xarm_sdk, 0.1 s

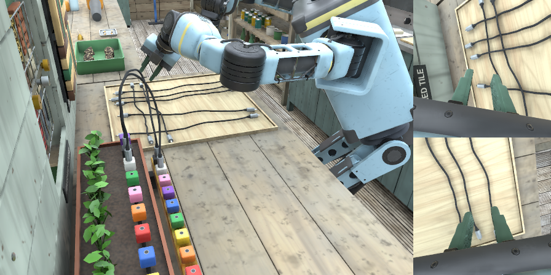R 518 8 130, 21 -7 -98, 45 -88 16, 30. L 655 219 139, 58 -15 -80, -81 1 -59, 30. Base. Camera 239 1288 577, 17 -84 -52, -98 -20 0
right.set_servo_cartesian([517.6, 8.0, 129.6, 170.5, -8.5, 28.8])
right.set_gripper_position(233)
left.set_servo_cartesian([655.5, 218.5, 138.8, -143.7, -6.4, -95.7])
left.set_gripper_position(234)
base.move(0.0, 0.0, 0.0)

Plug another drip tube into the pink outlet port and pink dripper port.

right.set_servo_cartesian([482.3, 7.3, 122.8, 172.2, 3.0, 31.2])
left.set_servo_cartesian([689.1, 215.3, 129.4, -150.0, 9.9, -106.5])
base.move(-0.1, 0.2, 0.0)
